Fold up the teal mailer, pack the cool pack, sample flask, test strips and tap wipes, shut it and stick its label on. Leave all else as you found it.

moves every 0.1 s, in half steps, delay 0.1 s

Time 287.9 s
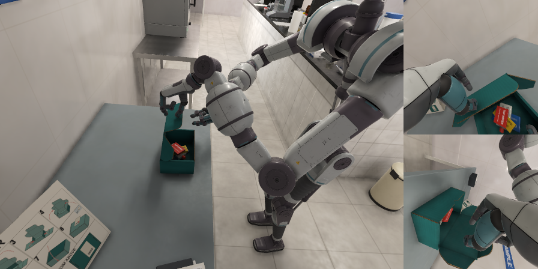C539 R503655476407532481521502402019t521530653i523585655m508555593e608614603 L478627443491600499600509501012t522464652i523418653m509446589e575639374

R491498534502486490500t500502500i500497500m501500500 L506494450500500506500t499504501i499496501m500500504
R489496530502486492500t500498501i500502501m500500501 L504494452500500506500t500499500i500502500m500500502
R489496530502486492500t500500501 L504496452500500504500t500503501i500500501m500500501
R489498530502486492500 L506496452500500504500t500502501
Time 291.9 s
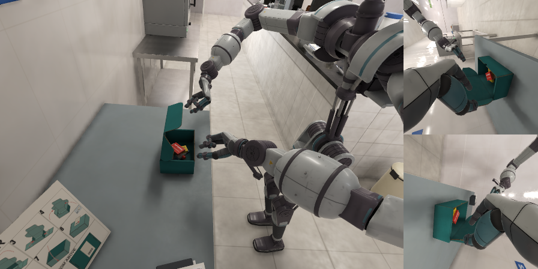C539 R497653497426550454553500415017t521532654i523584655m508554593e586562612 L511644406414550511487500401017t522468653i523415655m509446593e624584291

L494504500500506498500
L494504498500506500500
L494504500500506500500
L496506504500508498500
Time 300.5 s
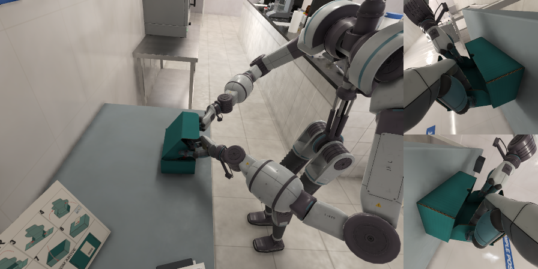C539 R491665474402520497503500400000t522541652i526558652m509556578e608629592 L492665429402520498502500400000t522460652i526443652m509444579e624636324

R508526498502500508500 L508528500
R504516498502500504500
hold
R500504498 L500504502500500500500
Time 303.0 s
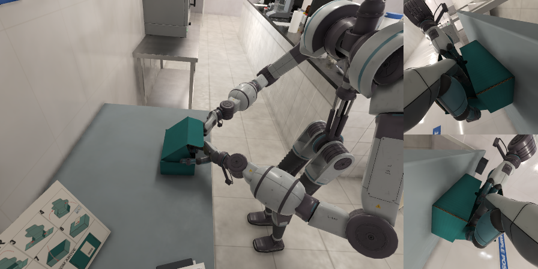C539 R493671474401514497503500400000t521541652i526558652m509556578e619639586 L494671429401514498502500400047t521489653i521398655m509446593e633644331

L506500498t500497500
L516498497
L530496495
L542494491
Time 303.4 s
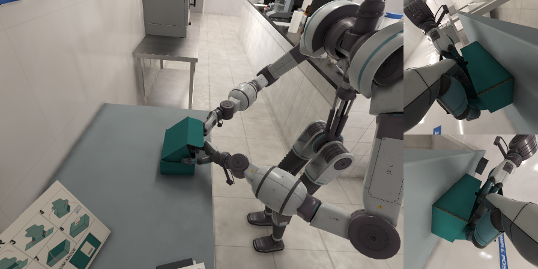C539 R493671474401514497503500400000t521541652i526558652m509556578e619639586 L496671428401514498502500400044t521486653i521398655m509446593e635644330

L551494480
L553494468
L541494455
L528496449
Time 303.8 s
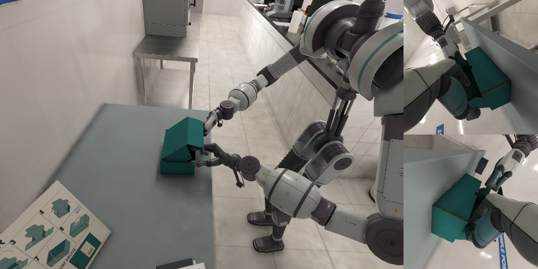C539 R493671474401514497503500400000t521541652i526558652m509556578e619639586 L506669424401514498502500400044t521486653i521398655m509446593e644642326

L518498445
L516498444502498500500
L511488460512494492500
L509474482523492485500
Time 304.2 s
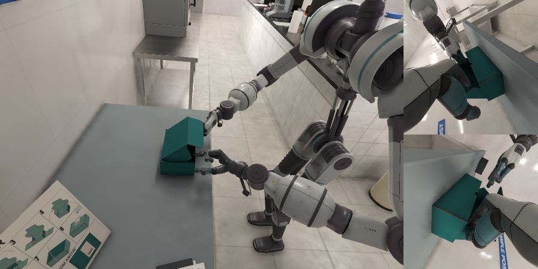C539 R493671474401514497503500400000t521541652i526558652m509556578e619639586 L511668412401515498503501400044t521486653i521398655m509446593e653638321

L504464492531488481500
L504466494533488479500
L506468494533488479500
L504466492531488479500
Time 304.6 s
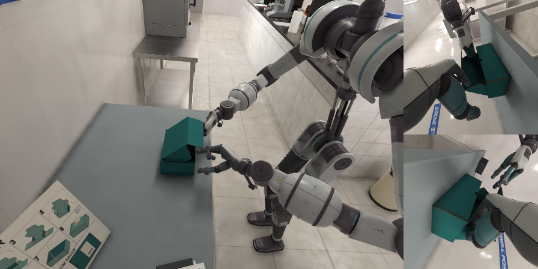C539 R493671474401514497503500400000t521541652i526558652m509556578e619639586 L512662410405530495512521403044t521486653i521398655m509446593e656636319

L504468492533488479500
L502468490533488479500
Rt505528489i505474485 L502470490533490479500
L500468488531490479500
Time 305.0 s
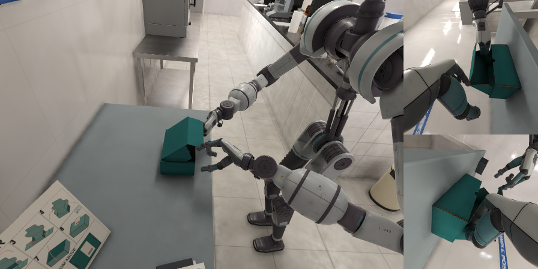C539 R493671474401514497503500400000t521541652i526558652m509556578e619639586 L513656409411545496525541412044t521486653i521398655m509446593e657634317

L500470486531488479500
L500470486533488479500
L502472486533488479500e504492492
L501474484533488479500
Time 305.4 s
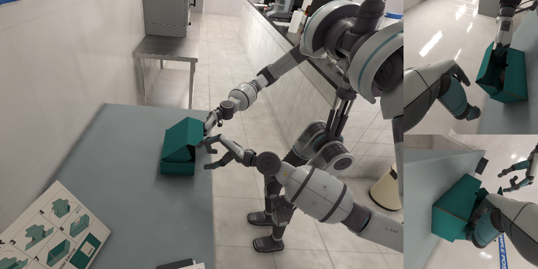C539 R493670474401514497503500400000t521541652i527558652m509556578e619639586 L514650406419559502538555426044t521486653i521398655m509446593e657632316

L501476484531488479500
L501474482531488479500
L501476482533488479500
L501478482533488479500
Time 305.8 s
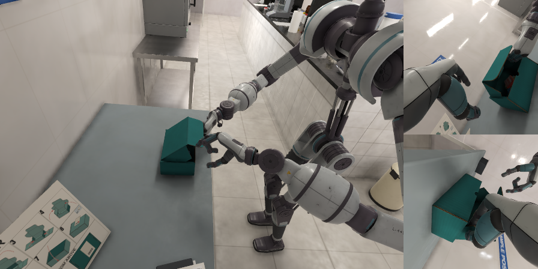C539 R493671474401514497503500400000t521541652i527558652m509556578e619639586 L515645403429569510553563443044t521486653i521398655m509446593e658630314

L501480482533490479500
L501480484531488479500
L496480498525486477500
L491480518515484472500
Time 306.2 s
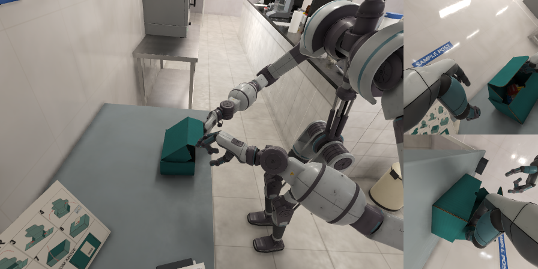C539 R493671474401514497503500400000t521541652i527558652m509556578e619639586 L515641400439576521567564463044t521486653i521398655m509446593e659629313

L487478544503482470500
L482480559495480468500
L482480569491480466500
L482480569489482464500
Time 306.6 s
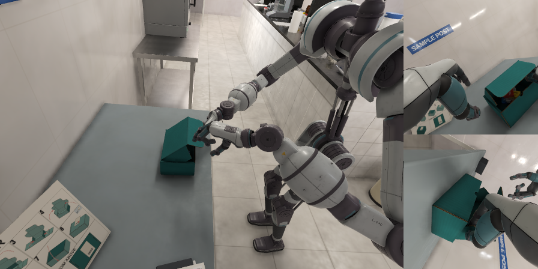C539 R493670474401513497503500400000t521541652i527558652m509556578e619639586 L513638409454587517584549475044t521486653i521398655m509446593e647638321

L482480567489482464500
L482482567489482464500
L480490573489482464500
L475498579489482466500
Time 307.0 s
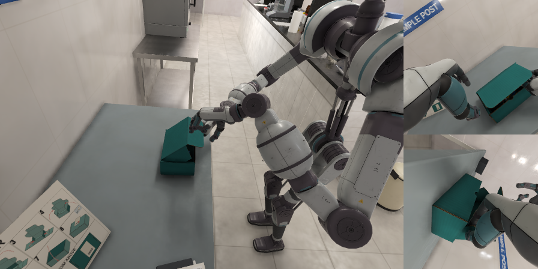C539 R493671474401513497503500400000t521541652i527558652m509556578e619639586 L510635423476597506596525484044t521486653i521398655m509446593e619647339

L467518587491482468500
L461538593495482470500e406504613
L459552593497484474500
L461552585499486478500
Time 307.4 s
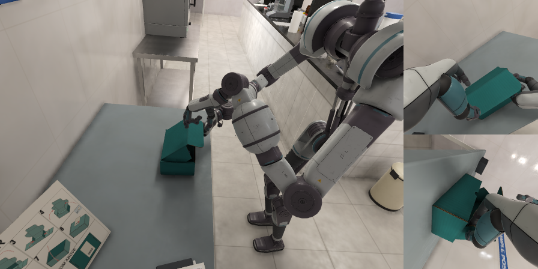C539 R493671474401513497503500400000t521541652i527558652m509556578e619639586 L505640441498600501600502496044t521486653i521398655m509446593e595649362

Rt506528489i505474485 L472550559498490486500
L483546531
L494538508500498500500
L498528500
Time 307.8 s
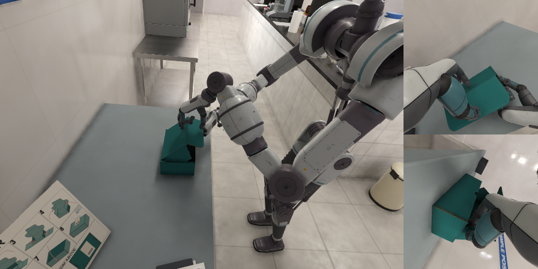C539 R493671474401514497503500400000t521541652i526558652m509556578e619639586 L500650452507600499600493502044t521486653i521398655m509446593e588650377

L500516498
L500508500500500502500
Li501501500
hold
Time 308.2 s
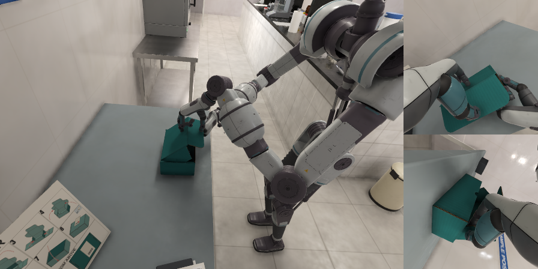C539 R493671474401514497503500400000t522541652i526558652m509556578e619639586 L500652452506600500600494503044t521486653i521398655m509446593e590651376

Rt504522493i504479489
Rt502509497i502492496
Rt500499500i500501500
hold
Ri499500500
Rt500500499i500500499
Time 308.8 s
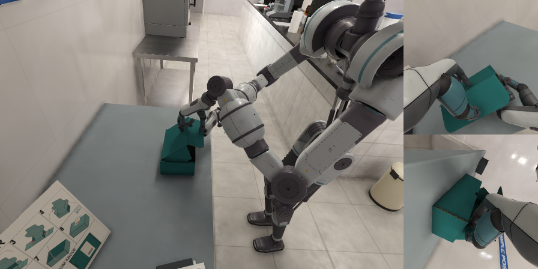C539 R493671474401514497503500400000t522539652i526560653m509556578e619639586 L500652451506600500600494503044t522486653i521398655m509446593e590651376

Rt500498500i500502500 Li500501500
Rt500494500i498511500m500499504
Rt500490501i497521501m500498508
Rt500489501i497521502m500498509
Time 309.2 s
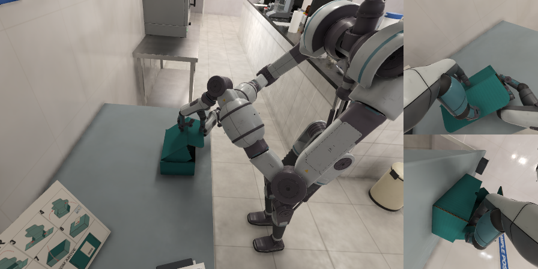C539 R493671474401514497503500400002t521537652i526563652m509555579e619639586 L500652451506600500600494503043t522486653i521398654m509446593e590651376

Rt500491501i498516502m499500508 Li500501500
Rt500495501i499508501m499501506
Rt500499501m500500503
Rt500501500i499502500m500500502
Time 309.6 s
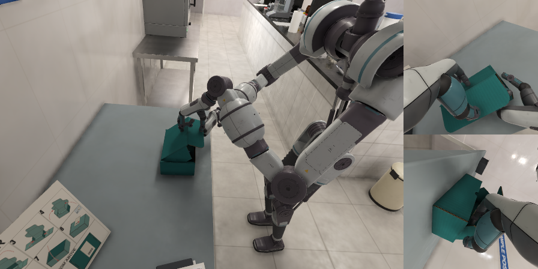C539 R493671474401514497503500400025t521525653i523586654m508554590e619639586 L500652451506600500600494503043t522486653i521398654m509446593e590651376

Rt500503500
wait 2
R506500502
R516498505
R530496507
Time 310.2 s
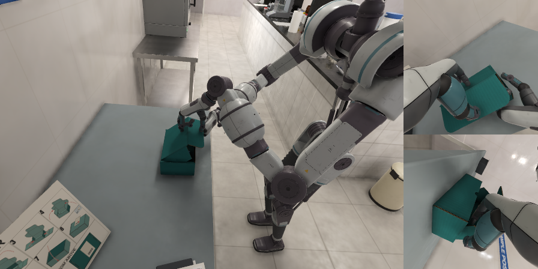C539 R494671474401514497503500400023t521527653i522588654m509554592e619639586 L500652451506600500600494503043t522486653i521398654m509446593e590651376

R540494511 Li501501501
R549494522
R553492534
R542494547
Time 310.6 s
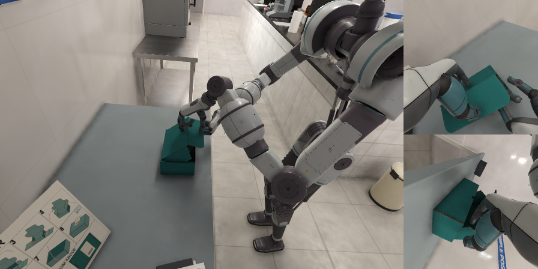C539 R501670476401514497503500400023t521528653i522588654m509554592e625637590 L500652451506600500600494503043t522486653i522398655m509446593e590651376

R526496555 Li500501500
R514498558
R512498556498502500500
R503494538490504490500
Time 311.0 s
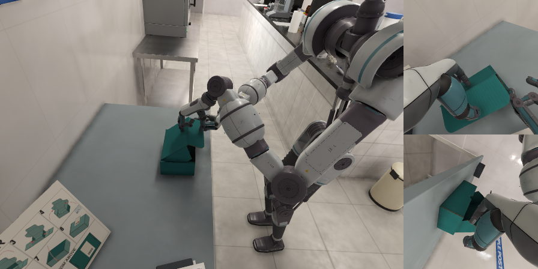C539 R508669487401514497504500400023t521528653i522588654m509554592e638635595 L500652451506600500600494503043t521486653i522399655m509446593e590651376

R493488520481504479500 Li500501499
R484482509475506473500 Li500501499
R486488508475506469500
R486486510475506469500
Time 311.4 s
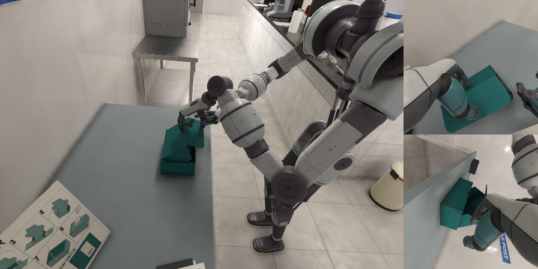C539 R508667493403526497500488401023t521528653i522588654m509554592e637629600 L500653452506600500600494503043t521486653i521399654m509446593e590651376

R486484510475506471500
R486484510475504471500 Li500499500
R486484510475504471500
R484486509475504471500
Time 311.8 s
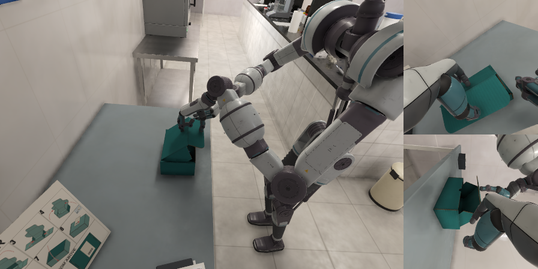C539 R505665494411545494491472405023t521528653i522588654m509554592e628620605 L500653452506600500600494503043t521486653i521399654m509446593e590651376

R484488507475506469500
R484486509475506469500 Li500500501
R484484511473504471500
R484486511473504471500
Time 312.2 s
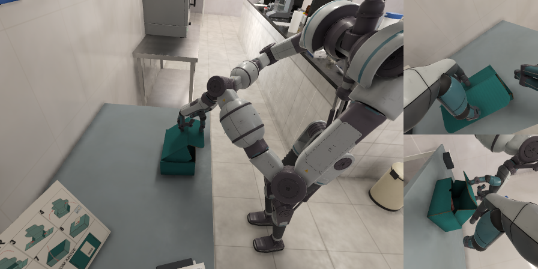C539 R502662496422562488480458412023t521528653i522588654m509554592e621611609 L500653451506600500600494503043t522486653i521398654m509446593e590651376

R484488511475506471500
R484486511475506471500
R484488509475504471500
R484488511475504471500
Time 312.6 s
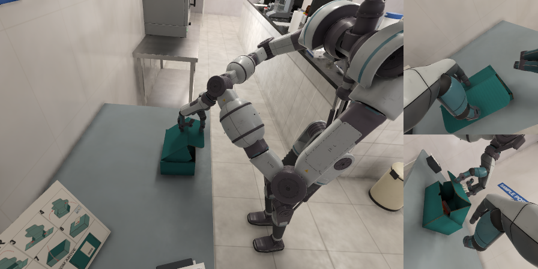C539 R499660498436573478467448422023t521528653i522588654m509554592e616604612 L500653452506600500600494503043t522486653i521398655m509446593e590651376

R484488513475506469500
R484488511475506469500
R482490511475504471500 Li500500499
R480496503485500479500
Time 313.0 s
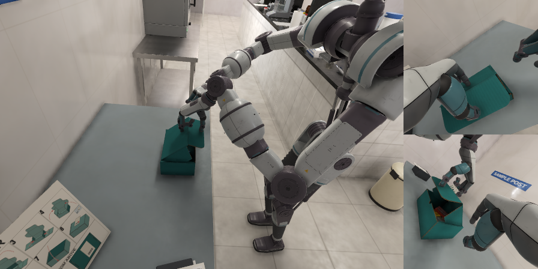C539 R497658500451581466452443433023t521528653i522588654m509554592e610596614 L500653452506600500600494503043t522486653i521398655m509446593e590651376

R474500499496496488500
R470500495504494492500 Li500501500
R468502497506492494500
R470502495504492494500
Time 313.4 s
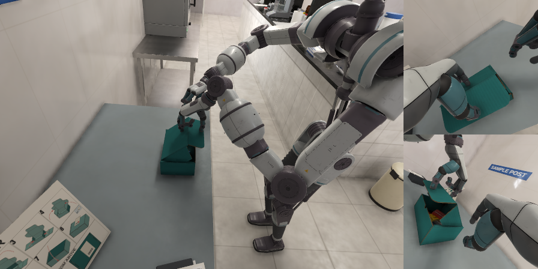C539 R492657500461583461447445436023t521528653i522588654m509554592e600587614 L500653452506600500600494503044t521486653i521398654m509446593e590651376

R470502497504492494500
R466504497506492494500e439450480
R458504495510488494500e431446472
R452506492514486496500
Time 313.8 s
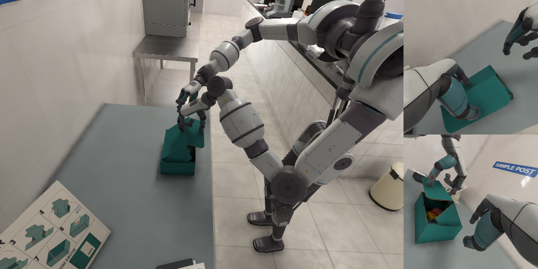C539 R486658499466586461449449431023t521528653i522588654m509554592e588577611 L500653452506600500600494503044t521486653i521398654m509446593e590651376

R450506490514486496500
R442510488516484495500e418446449 Li500501501
R422512485520478493500e398442427
R407512481524474493500
